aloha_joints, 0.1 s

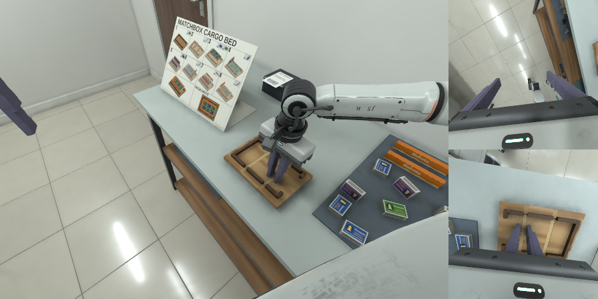R joints 77 63 -92 112 -100 80 -57, 406 -293 32, 0 0 -100, 96 29 0, 16. L joints 123 40 -107 85 -66 98 -137, 492 239 307, 0 0 -100, 0 -100 0, 128. Torso joints 379. Base. Head -22 48. Camera 143 -29 526, 62 -25 -74, -37 -93 0
[2.152, 0.700, -1.861, 1.478, -1.144, 1.709, -2.397, 1.00, 1.344, 1.101, -1.603, 1.963, -1.753, 1.392, -0.987, 0.13, 0.379, 0.000, 0.000, 0.000, -0.384, 0.839]

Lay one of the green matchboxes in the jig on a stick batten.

[2.152, 0.700, -1.861, 1.479, -1.144, 1.709, -2.396, 1.00, 1.357, 1.106, -1.594, 1.972, -1.740, 1.409, -0.987, 0.13, 0.379, 0.000, 0.000, 0.000, -0.386, 0.840]
